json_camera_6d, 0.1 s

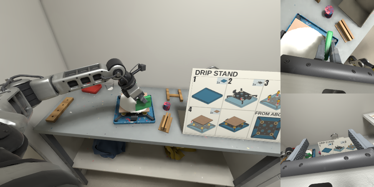R 344 -137 39, 6 -45 89, 100 4 -5, 110. L 15 27 574, 49 55 68, 38 57 -73, 13. Base. Head 33 38. Camera 501, 0 -79 -61
{"right": {"position": [0.344, -0.137, 0.039], "rotation": [0.008, -0.893, -0.450, 0.998, 0.036, -0.053], "gripper": 0.110}, "left": {"position": [0.015, 0.027, 0.574], "rotation": [0.784, -0.617, -0.067, 0.382, 0.565, -0.731], "gripper": 0.013}, "base": [0.000, 0.000, 0.000], "head": [0.577, 0.661]}

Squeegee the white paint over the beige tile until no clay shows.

{"right": {"position": [0.344, -0.137, 0.039], "rotation": [0.008, -0.893, -0.450, 0.998, 0.036, -0.053], "gripper": 0.110}, "left": {"position": [0.022, 0.037, 0.562], "rotation": [0.784, -0.617, -0.067, 0.382, 0.564, -0.732], "gripper": 0.000}, "base": [0.000, 0.000, 0.000], "head": [0.575, 0.659]}
